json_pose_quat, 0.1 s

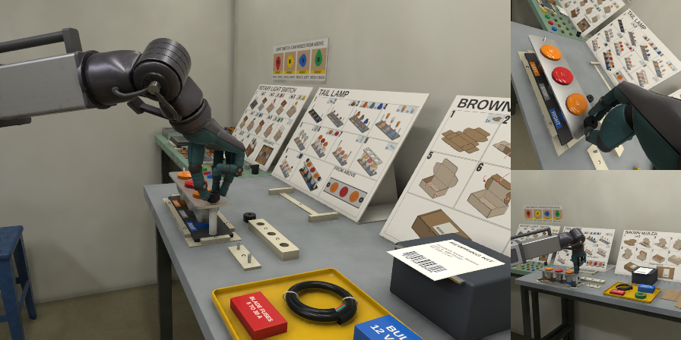R 713 -83 92, 1 0 -100, 68 74 1, 19, tips 15 30 122, 24 64 123, 7 65 122, -9 31 76, -17 31 67. Base. Camera 727 -732 282, 9 97 -23, 100 -9 3
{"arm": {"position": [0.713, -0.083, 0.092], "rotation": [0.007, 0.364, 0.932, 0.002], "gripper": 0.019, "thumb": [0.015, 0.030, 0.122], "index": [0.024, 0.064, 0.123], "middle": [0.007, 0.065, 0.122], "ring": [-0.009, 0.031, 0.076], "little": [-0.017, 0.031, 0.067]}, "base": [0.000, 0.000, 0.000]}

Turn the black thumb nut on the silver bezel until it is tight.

{"arm": {"position": [0.712, -0.083, 0.092], "rotation": [0.007, 0.455, 0.890, 0.001], "gripper": 0.004, "thumb": [0.015, 0.037, 0.120], "index": [0.023, 0.059, 0.122], "middle": [0.007, 0.063, 0.122], "ring": [-0.009, 0.030, 0.072], "little": [-0.016, 0.030, 0.063]}}
